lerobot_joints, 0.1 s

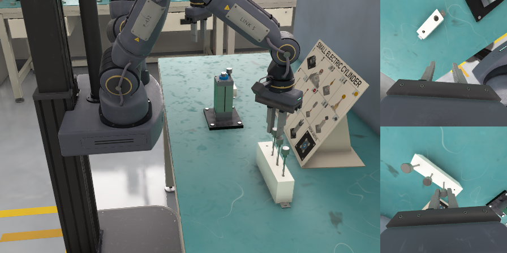R joints 5 27 -14 95 -16 54 -50, 461 -353 150, 0 0 -100, -66 75 0, 18. L joints 20 2 19 119 -24 61 -35, 340 272 224, 0 0 -100, -71 -71 0, 43. Torso joints 529. Base. Camera 136 -1270 680, 9 87 -48, 99 -11 -1
{"right_j1.pos": 4.7, "right_j2.pos": 26.8, "right_j3.pos": -14.5, "right_j4.pos": 95.4, "right_j5.pos": -15.6, "right_j6.pos": 53.5, "right_j7.pos": -50.0, "right_grip.pos": 16, "left_j1.pos": 20.3, "left_j2.pos": 1.5, "left_j3.pos": 18.7, "left_j4.pos": 118.7, "left_j5.pos": -23.6, "left_j6.pos": 61.4, "left_j7.pos": -34.8, "left_grip.pos": 39, "t1.pos": 529.4, "forward.pos": 0.0, "left.pos": 0.0, "turn_left.pos": 0.0}

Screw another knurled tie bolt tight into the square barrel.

{"right_j1.pos": 4.6, "right_j2.pos": 26.3, "right_j3.pos": -14.4, "right_j4.pos": 95.3, "right_j5.pos": -15.5, "right_j6.pos": 53.9, "right_j7.pos": -50.0, "right_grip.pos": 0, "left_j1.pos": 20.3, "left_j2.pos": 1.5, "left_j3.pos": 18.7, "left_j4.pos": 118.7, "left_j5.pos": -23.6, "left_j6.pos": 61.4, "left_j7.pos": -34.8, "left_grip.pos": 39, "t1.pos": 529.5, "forward.pos": 0.1, "left.pos": 0.1, "turn_left.pos": 0.0}
